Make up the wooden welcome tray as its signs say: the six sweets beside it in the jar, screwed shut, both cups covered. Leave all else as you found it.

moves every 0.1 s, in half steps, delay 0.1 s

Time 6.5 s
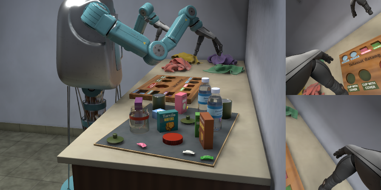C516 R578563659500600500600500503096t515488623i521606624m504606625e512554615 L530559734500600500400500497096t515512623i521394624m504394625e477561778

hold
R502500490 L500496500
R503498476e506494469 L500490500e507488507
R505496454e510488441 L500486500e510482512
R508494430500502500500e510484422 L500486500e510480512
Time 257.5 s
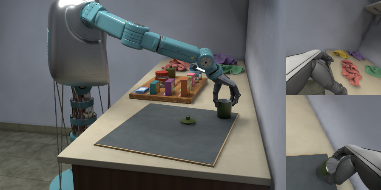C516 R582600573500600500596500529051t515513624i524579625m506579625e492529567 L483564813580557483479500402091t515506624i521401625m504400625e368553788

R500460500
R500472500
R500488500
hold
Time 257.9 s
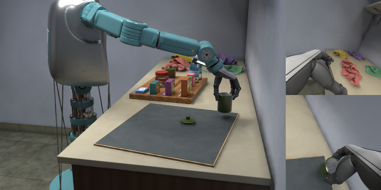C516 R582593573500600500596500529051t515513625i524578626m506578626e490526565 L483564813580557483479500402091t515506624i521401625m504400625e368553788

hold
R499496516500498500500
R499492537500494500500
R499488561500488500500
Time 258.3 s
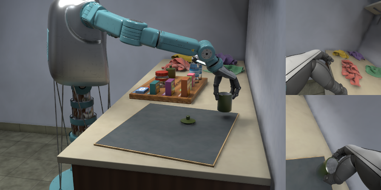C516 R582593574500600500596500529051t515513625i524578626m506578626e490526565 L483564813580557483479500402091t515506624i521401625m504400625e368553788

R498484582500482500500
R497480598500478500500
R496478602500476500500
R496478602500474500500
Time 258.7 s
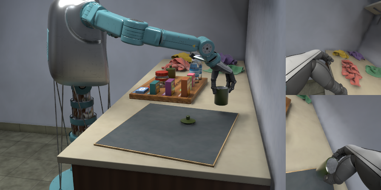C516 R581590590500600500592500540051t515513625i524578626m506578626e491526565 L483564813580557483479500402091t515506624i521401625m504400625e368553788

R494480601500472502500
R490480601502472502500e526500522
R488480600502470500500
R485480596500470500500
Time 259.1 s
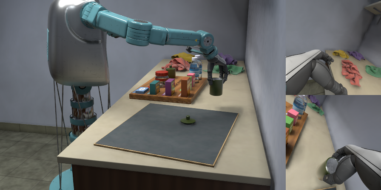C516 R580586612500600500582500557051t515513625i524578626m506578626e496527569 L483564813580557483479500402091t515506624i521401625m504400625e368553788

R483480595500470500500
R482480593500468500500
R480480593502468500500
R476480592502468500500
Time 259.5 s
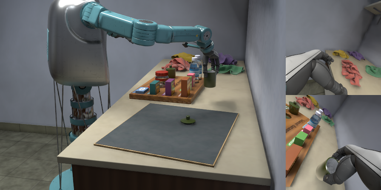C516 R577581632500600500567500574051t515513625i524578626m506578626e501528575 L483564813580557483479500402091t515506624i521401625m504400625e368553788

R474480590500468500500
R471480589500468500500e529498537
R469480587500468502500e530496541
R467480585500468502500e528498544
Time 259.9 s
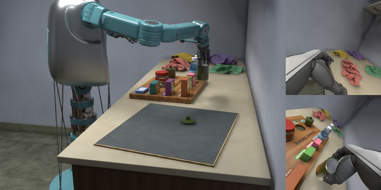C516 R571578651500600500547500588051t515513625i524578626m506578626e507529583 L483564813580557483479500402091t515506624i521401625m504400625e368553788

R465480586500468500500
R462482584500468500500
R462480584502468500500
R458480583502468500500
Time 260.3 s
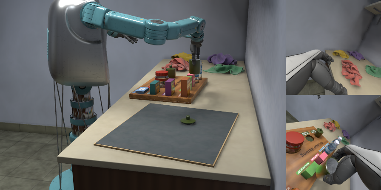C516 R564574669500600500525500597051t515513625i524578626m506578626e513529592 L483564813580557483479500402091t515506624i521401625m504400625e368553788

R456480581500468500500
R454480582500468500500
R452480582500468502500e519490560
R448480581500470502500
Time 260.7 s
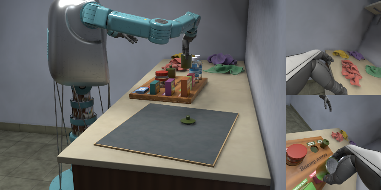C516 R554569687500600500502500600051t515513625i524578626m506578626e517529604 L483564813580557483479500402091t515506624i521401625m504400625e368553788

R445480579500470500500
R443484579500470500500
R443490579500472500500
R446510573500474500500
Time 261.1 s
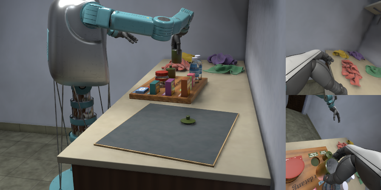C516 R543566704499600500479500598051t515513625i524578626m506578626e520527618 L483564813580557483479500402091t515506624i521401625m504400625e368553788

R453536563500474500500
R467566545502476500500e492528548
R482588526502476500500
R492598510500478500500
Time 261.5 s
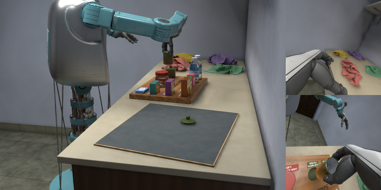C516 R533573717499600500461500592051t515513625i524578626m506578626e520531631 L483564813580557483479500402091t515506624i521401625m504400625e368553788

R496592503500482500500
R500572500500488500500
R500548500500492500500
R500522500
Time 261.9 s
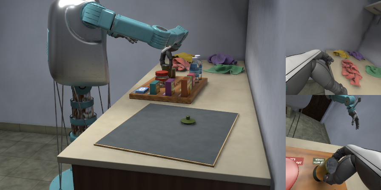C516 R532591718499600500449500586051t515513625i524578626m506578626e516540636 L483564813580557483479500402091t515506624i521401625m504400625e368553788

R500506500
hold
hold
R500506502
R498514502
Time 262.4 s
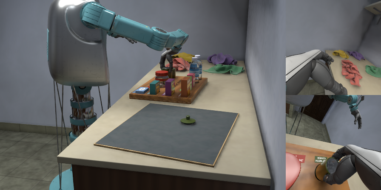C516 R532595718499600500448500585051t515513625i524578626m506578626e516541637 L483564813580557483479500402091t515506624i521401625m504400625e368553788

R498520502
R500522500
R500520500
R500514500
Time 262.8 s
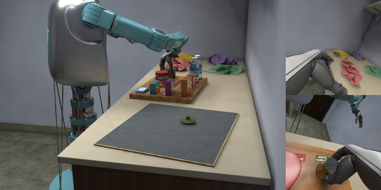C516 R532598719499600500448500585051t515513625i524578626m506578626e515543638 L483564813580557483479500402091t515506624i521401625m504400625e368553788

R500508500
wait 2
Rt501511499i500495499m500494499
Rt500504500i500498500m500498500
Rt500499500i500501500m500501500
Rt500499500i500502500m500501500
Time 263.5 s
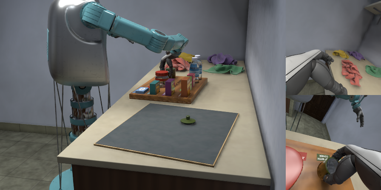C516 R532601719499600500448500585052t515512625i524579626m506579626e514544639 L483564813580557483479500402091t515506624i521401625m504400625e368553788

Rt500499500i500502500m500502500
Rt500498500i500503500m500503500
Rt500495500i500506500m500506500
Rt500493500i500508500m500508500
Rt500496500
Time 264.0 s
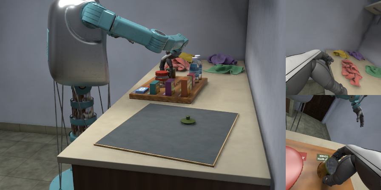C516 R532601719499600500448500585062t515507625i524584626m506584626e514544639 L483564813580557483479500402091t515506624i521401625m504400625e368553788

hold
R500498500
R500484500
R500464498t500501500e510480490
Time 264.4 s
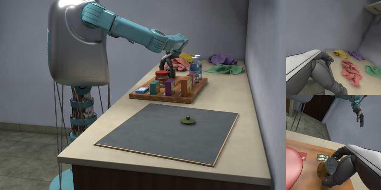C516 R532600719499600499448500585069t515505625i524589626m506589626e514544639 L483564813580557483479500402091t515506624i521401625m504400625e368553788

R501438494e517468481
R501420482t500502500i500499500m500497500e519464470
R502424455t500507500i500493500m500492500e517470446
R505440428t500511500i500490500m500488500e513478425 L500500500
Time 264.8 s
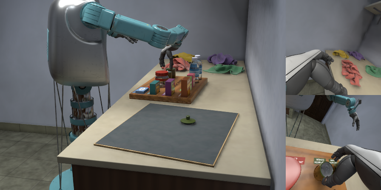C516 R532587716500600500448500585066t515506625i524588626m506587626e517538635 L483564813580557483479500402091t515506624i521401625m504400625e368553788

R507468405t500510500i500490500m500488500e504490408
R507488393t500510500i500489500m500488500e494498401
R506500389t500510500m500494500e486500401
R506506389t500504500i500493500m500495500e481500406
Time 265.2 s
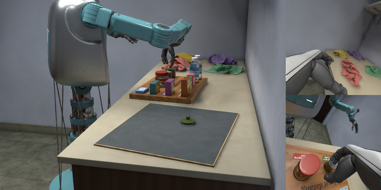C516 R534580696500600500448500585039t515519625i524574626m506572626e518535616 L483564813580557483479500402091t515506624i521401625m504400625e368553788

R508506389t500504500e475498409
R508506389t500502499i499497499m500497499e470494414
R508506389m500500499e467490419
R508506389t500501500
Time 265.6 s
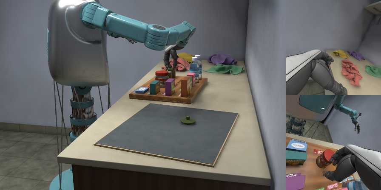C516 R535582672500600500448500585029t515524624i524569625m506568625e513535596 L483564813580557483479500402091t515506624i521401625m504400625e368553788

R508506389
R506506389
R506506389
R506506389i501501501
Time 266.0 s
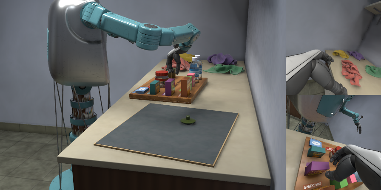C516 R537583648499600500448500585029t515524625i523568625m506569625e505532581 L483564813580557483479500402091t515506624i521401625m504400625e368553788

R508506389
R508506389
R509506391500508500500e460476458
R507504393500518500500e458472459
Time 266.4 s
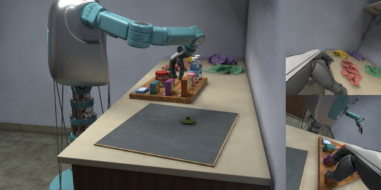C516 R538584625499600500448500586030t515524625i524569626m506569625e496529570 L483564813580557483479500402091t515506624i521401625m504400625e368553788

R507504395498526500500e459472463
R506506399498530500500
R507506403500530500500
R508504407500532500500
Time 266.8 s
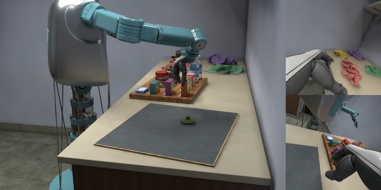C516 R540585603499600500466500594030t515524625i524569626m506569625e487523562 L483564813580557483479500402091t515506624i521401625m504400625e368553788

R506504408500532500500
R506504408500534500500
R506504408498534498500
R506508408498532498500
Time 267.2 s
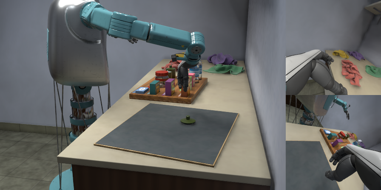C516 R541586583499600501489499599030t515524625i524569626m506569625e481519558 L483564813580557483479500402091t515506624i521401625m504400625e368553788

R506518409500532500500
R507530413500530500500
R505550428498528500500
R505564448498524500500
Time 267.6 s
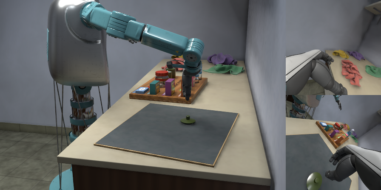C516 R542591564500600501512499599030t515524625i524569626m506569625e479519557 L483564813580557483479500402091t515506624i521401625m504400625e368553788

R503560473500516500500
R500544488500510498500
R499524496
hold
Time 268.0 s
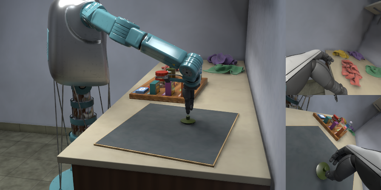C516 R543602559500600501523499597030t515524625i524569626m506569625e482525559 L483564813580557483479500402091t515506624i521401625m504400625e368553788

hold
hold
hold
R501508504
R499518506
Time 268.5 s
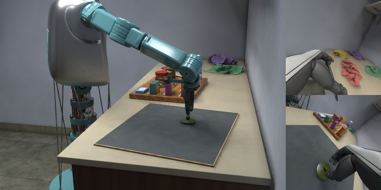C516 R543602559500600500523500597030t515524625i524569626m506569625e482526559 L483564813580557483479500402091t515506624i521401625m504400625e368553788

R499526504
R500526502
R500522502
R500516500
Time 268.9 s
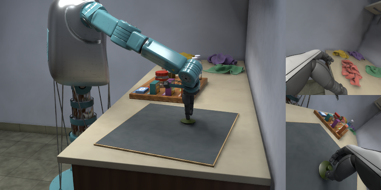C516 R543607560500600501523499597030t515524625i524569626m506569625e483528561 L483564813580557483479500402091t515506624i521401625m504400625e368553788

R500510500
hold
hold
Rt500503500i500495500m500498501
Rt500506500i500493500m500496501
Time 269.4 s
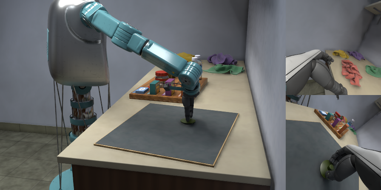C516 R543609560500600501523499597030t515524625i524569626m506569625e484530562 L483564813580557483479500402091t515506624i521401625m504400625e368553788

Ri500493500m500495500
Rt500505500i500493500m500494500
Rt500505500i500493500m500494500
Rt500505500i500493500m500494500
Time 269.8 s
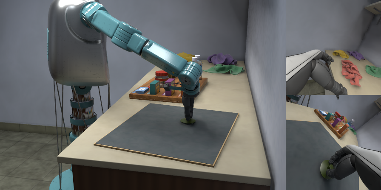C516 R543609560500600500523500597017t515530625i524561626m506564626e484530562 L483564813580557483479500402091t515506624i521401625m504400625e368553788

Rt500505499i499492499m500494499
Rt500500499i499497499m500494500
Rm500495500
Rt501506498i499495498m500499499
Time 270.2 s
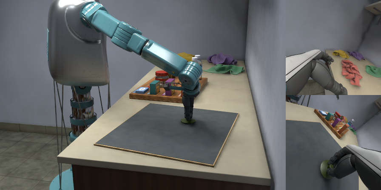C516 R543609560500600500523499597010t515532625i524556626m506557626e484530562 L483564813580557483479500402091t515506624i521401625m504400625e368553788

Rt501513497i499493498m500498498
Rt501516496i499492498m500497498
R500498500t501514497
R500488500m499496498
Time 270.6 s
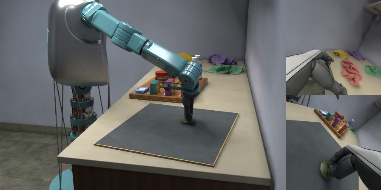C516 R543609560500600500523499597007t515533624i525555626m507556625e484530561 L483564813580557483479500402091t515506624i521401625m504400625e368553788

R500476500t502512496i497492497
R500464500
R500462500
R500476500
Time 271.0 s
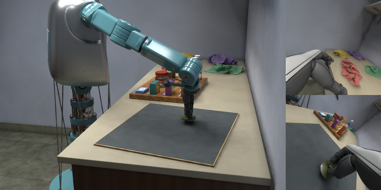C516 R543604560500600500523500597007t514534624i525555626m506556625e482527560 L483564813580557483479500402091t515506624i521401625m504400625e368553788

hold
hold
R500484502500498500500
R499464506500496500500t504512497
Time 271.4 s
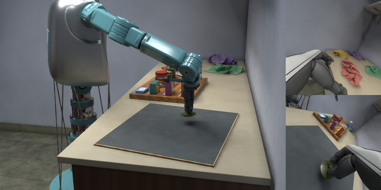C516 R543601559500600500523500597007t514534624i524555626m506556625e481525559 L483564813580557483479500402091t515506624i521401625m504400625e368553788

R498440523500490500500
R498430543502484502500
R496438568502480502500
R494456591502476500500
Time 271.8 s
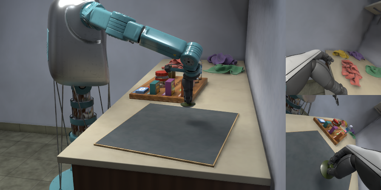C516 R542591564500600501516499599007t514534624i524555626m506556625e479519557 L483564813580557483479500402091t515506624i521401625m504400625e368553788

R492472603502474500500t503514496i498490497m500495498
R495482605502474502500t503515495i497490496m500495497
R495488607502474502500t503516495i497489496m500494497
R493490607502474502500
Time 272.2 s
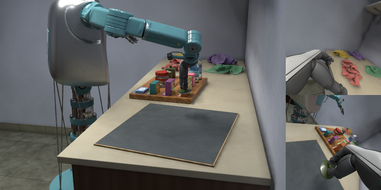C516 R541584585499600501498499600006t514534624i525555627m506556625e478517556 L483564813580557483479500402091t515506624i521401625m504400625e368553788

R493488607502476502500t503513496i498490496m500496498e531514517
R493488607502476502500t503512497i498491497
R493488609502478500500
R492490611502482500500
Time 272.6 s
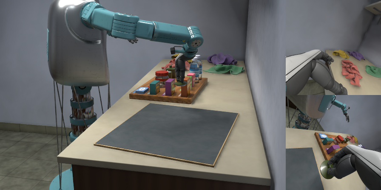C516 R540581607498600502480498598006t514534624i525555626m506556625e484520560 L483564813580557483479500402091t515506624i521401625m504400625e368553788

R494488611502490500500
R494486611
R494486611
R492488611
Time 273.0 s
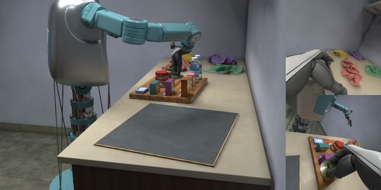C516 R538579631498600502471497596007t515534625i525555627m506556625e493525566 L483564813580557483479500402091t515506624i521401625m504400625e368553788

R492488613
R492488613e549514556
R494488611
R494486611
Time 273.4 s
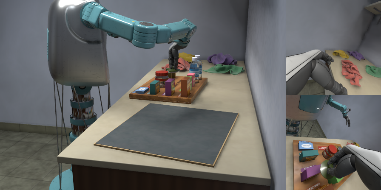C516 R536576655498600502472497596007t515534625i525555627m506556625e502530577 L483564813580557483479500402091t515506624i521401625m504400625e368553788

R492486611t504512496i497491496m500497498
R492488611m500497499
R494488611
R494488613t503513496i497490496e537496591
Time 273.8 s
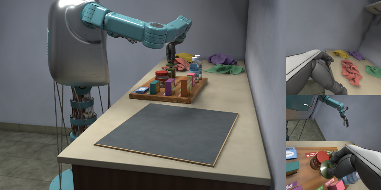C516 R535574678498600502472497596007t515534625i525555626m506556625e512532593 L483564813580557483479500402091t515506624i521401625m504400625e368553788

R494488613t503514496i497489496m500495498
R492492611t504516495i497488496
R493510605m499494497
R493534595i496488495
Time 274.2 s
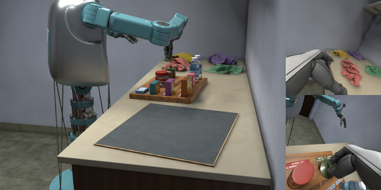C516 R533571702498600502472497596006t515534624i525555626m507556625e519532613 L483564813580557483479500402091t515506624i521401625m504400625e368553788

R496560568
R497578539
R499570516
R501550504e493518507
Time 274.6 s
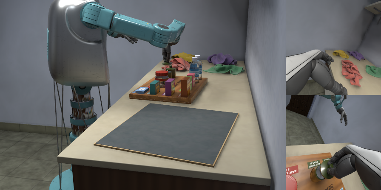C516 R532582718498600502472497596006t515534624i525555626m506555625e518537628 L483564813580557483479500402091t515506624i521401625m504400625e368553788

R500526500500500500500
hold
hold
hold
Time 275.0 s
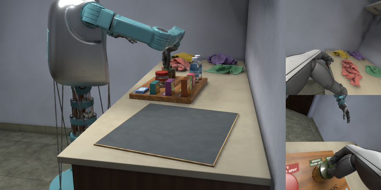C516 R532589718498600502472497596006t515534624i525555626m506555625e517540629 L483564813580557483479500402091t515506624i521401625m504400625e368553788

R502506500500500502500
R502514500499500504500
R502516500
R500514500
hold
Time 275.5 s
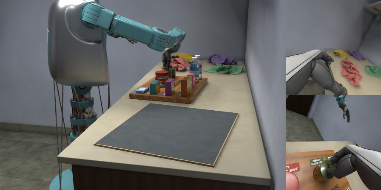C516 R533591718496600502472497596006t515534624i525555626m506555625e517541630 L483564813580557483479500402091t515506624i521401625m504400625e368553788

R500504500
hold
hold
Rt502513496i497491497m500497499
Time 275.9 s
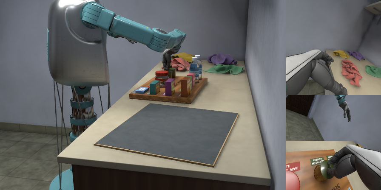C516 R533593718496600502472497596006t515534624i525555626m506555625e516541630 L483564813580557483479500402091t515506624i521401625m504400625e368553788

Rt501504499i499497499m500499500
Rt500499500i500501500m500501500
Rt500499500
Rt500498500i500501500m500502500
Rt500498500i500502500m500503500
